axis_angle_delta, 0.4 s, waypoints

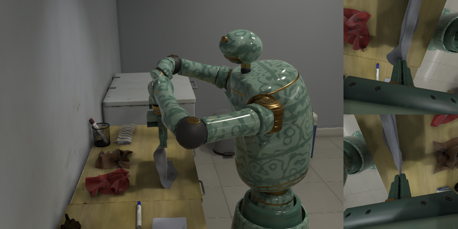R 461 -70 934, -1 -1 -100, 100 -2 -1, 2. L 466 130 932, -1 0 -100, -100 2 1, 2. Base. Camera 476 1404 1482, -3 -94 -33, -100 4 -3

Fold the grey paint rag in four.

right position: 3.4 -0.1 -2.9; rotation: 0.02 -0.97 -0.24 0.2; gripper: 0.0
left position: 3.4 -0.1 -2.9; rotation: 0.03 -0.99 -0.10 0.3; gripper: 0.0
base: 0.0 0.0 0.0
